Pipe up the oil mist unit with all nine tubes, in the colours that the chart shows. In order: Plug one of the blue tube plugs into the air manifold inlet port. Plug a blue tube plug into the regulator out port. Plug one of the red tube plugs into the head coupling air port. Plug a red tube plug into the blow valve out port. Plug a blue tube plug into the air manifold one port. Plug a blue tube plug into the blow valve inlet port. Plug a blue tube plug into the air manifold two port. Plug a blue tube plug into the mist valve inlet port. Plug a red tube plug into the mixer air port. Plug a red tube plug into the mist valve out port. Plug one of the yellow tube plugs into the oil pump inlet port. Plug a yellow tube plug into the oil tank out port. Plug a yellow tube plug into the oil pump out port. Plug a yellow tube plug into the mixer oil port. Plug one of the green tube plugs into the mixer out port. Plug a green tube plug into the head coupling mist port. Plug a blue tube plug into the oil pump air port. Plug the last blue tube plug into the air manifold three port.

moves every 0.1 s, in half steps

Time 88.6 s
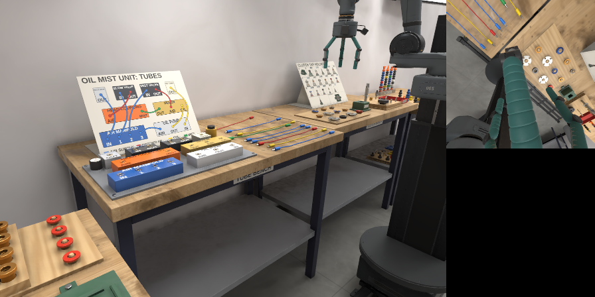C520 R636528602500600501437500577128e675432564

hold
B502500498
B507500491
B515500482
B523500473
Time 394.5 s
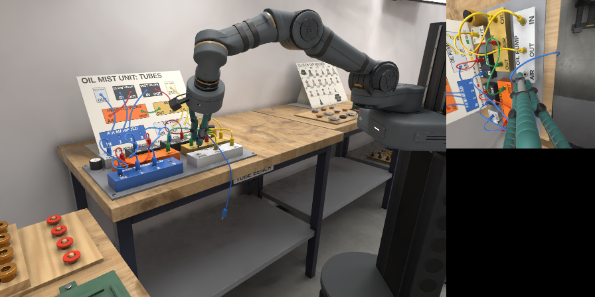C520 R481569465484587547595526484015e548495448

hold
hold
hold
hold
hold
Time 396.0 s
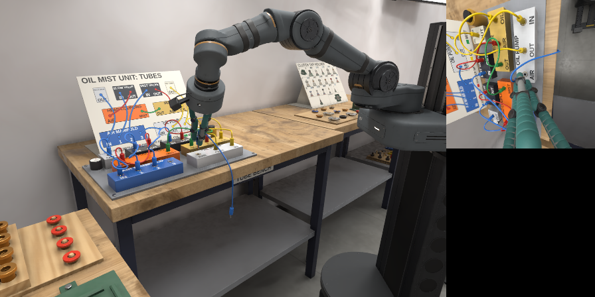C520 R481569465484587547595526484015e548495448

hold
R498510497
R498520494
R498522497
R499516498
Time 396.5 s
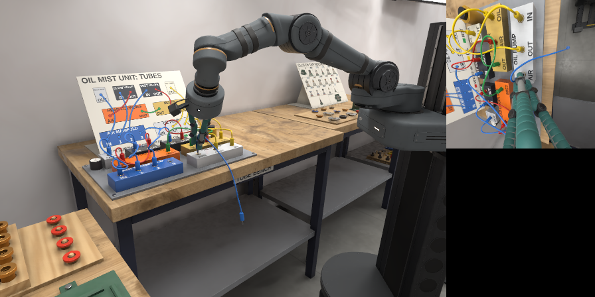C520 R481573464485587547595526484015e547497447

R501512502
R501510502
R500510500
R500510500
hold
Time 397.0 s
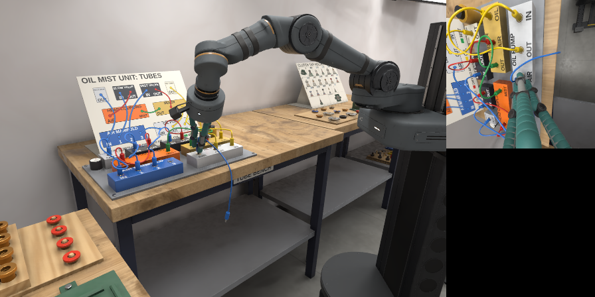C520 R481575465484587547595526484015e547497447

hold
R500506500499500498500
hold
hold
hold
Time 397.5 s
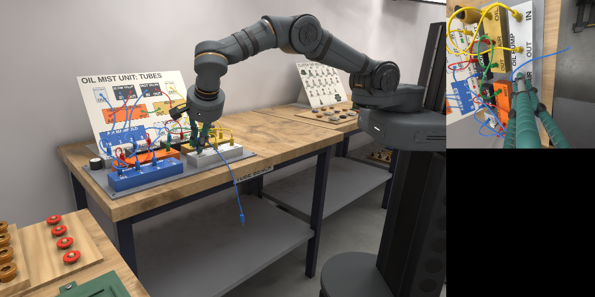C520 R481575465484587547595526484015e547497447

R500510500499496498500
R500516500499492498500
R502516499500488500500
R503518500500484500500
R503522500499480498500
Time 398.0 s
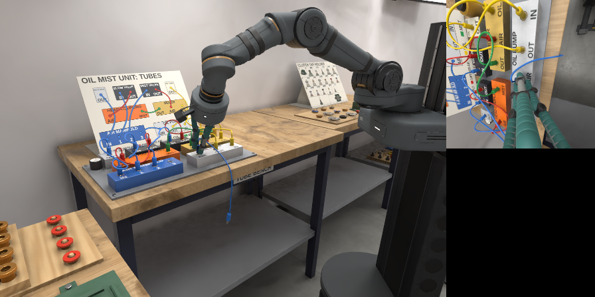C520 R481576465478586547596528494015e549494446

R503524500496478495500
R504522502496476495500
R506520501498476497500
R506520501498482497500
R504520499498488494500
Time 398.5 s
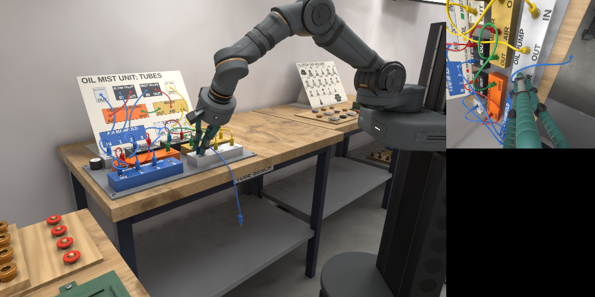C520 R482577465469586541595528513015e554487448

hold
hold
hold
hold
R503508500
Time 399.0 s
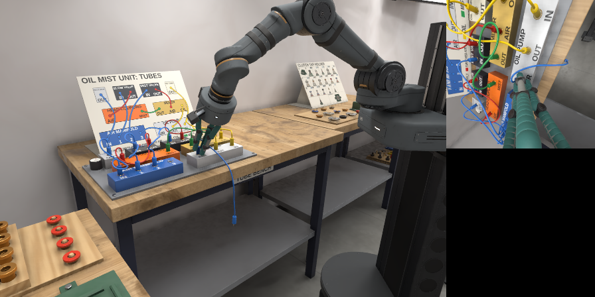C520 R482577465469586541595527515015e554486448

R501498502
R501496502
hold
hold
hold
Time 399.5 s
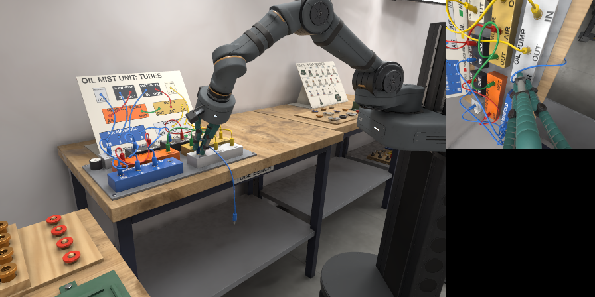C520 R482577465471587540596526514015e554486449

hold
hold
hold
hold
hold
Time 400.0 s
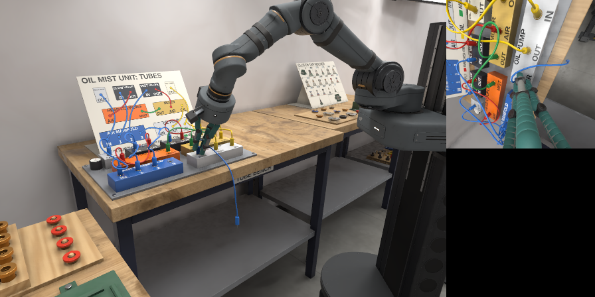C520 R482577465471587539596526514015e554486449

hold
hold
hold
hold
hold
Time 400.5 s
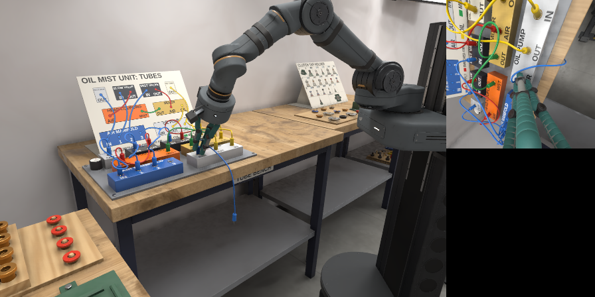C520 R482577465471587539596526514015e554486449

hold
hold
hold
hold
hold
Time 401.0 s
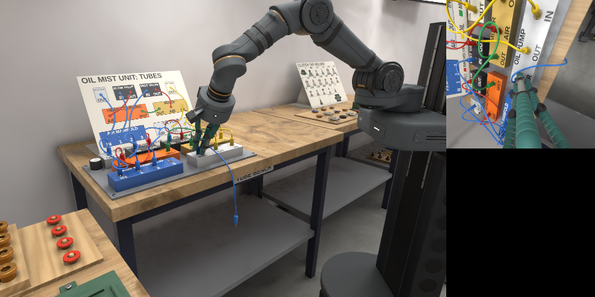C520 R482577465471587539596526514015e554486449

R501496502501500502510
R501496502501500502508
R500496500502500499500
hold
R500500497500500500509
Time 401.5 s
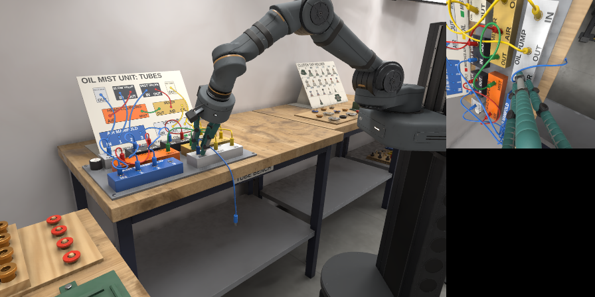C520 R482577465471587540596525514023e554486449

R508482491
R517458480500500500531
R534450469499498498500
R554456462499496498500
R574480462498494497500
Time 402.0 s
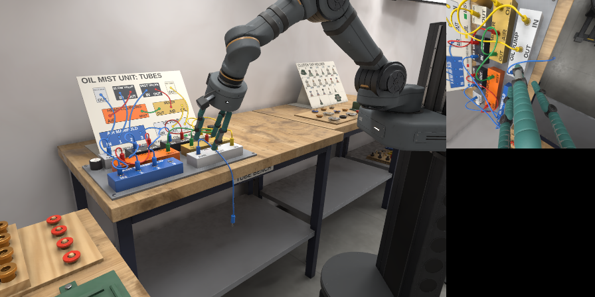C520 R489568459470587538595526516055e562478447

R586508465498492494500
R588532471498490494500
R587544473496490495500
R581554475495490494500
R572564479494490492500
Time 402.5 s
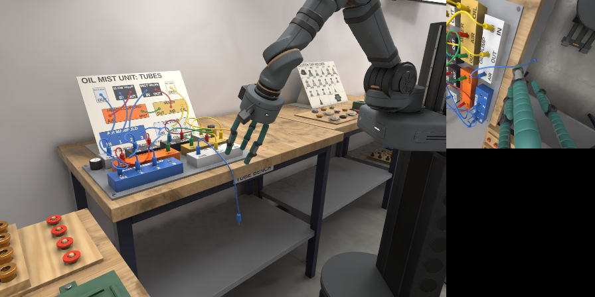C520 R511576451470590533594523524055e575470442

R554578485494490492500
R537588490495490494500
R521592494495490494500
R509588496494490495500
R502576499495492496500
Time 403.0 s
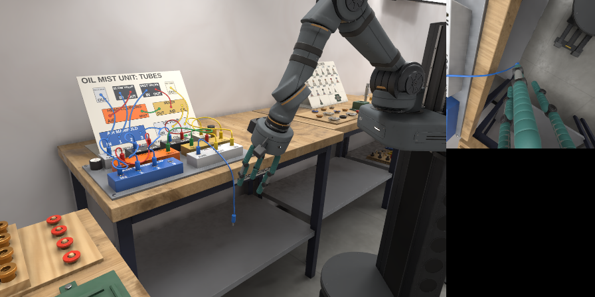C520 R520601448472593525593519533055e569479438

R502558499496494498500
R502532499497496500500
R500510500
hold
hold
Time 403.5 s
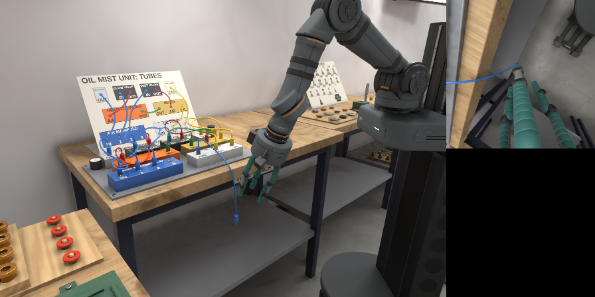C520 R520607448472593523592519535055e566485438

hold
hold
hold
R495526504e503528498
R490554507e500556497
R487576510500500503500e500578500
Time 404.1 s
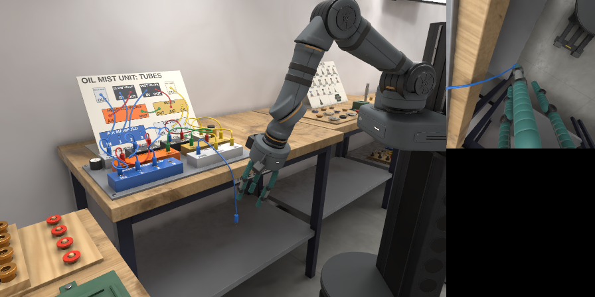C520 R519612449472593523592519535055e566491438

R481586514499500506500e504588505
R477582522e501590512
R472568526500498503490e489574518
R471550524
R474532519500500503500
